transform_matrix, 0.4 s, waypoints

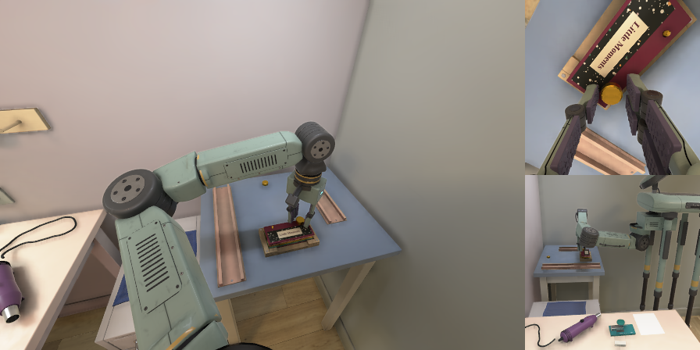R 582 -211 61, 0 0 -100, 76 66 0, 32. Base. Camera 241 -20 499, 78 -18 -60, -23 -97 0
matrix: -0.655 0.755 0.002 0.582 0.755 0.655 -0.003 -0.211 -0.004 0.000 -1.000 0.061; gripper: 0.032
base: 0.000 0.000 0.000

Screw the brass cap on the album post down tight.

matrix: -1.000 -0.012 0.001 0.582 -0.012 1.000 -0.001 -0.211 -0.001 -0.001 -1.000 0.060
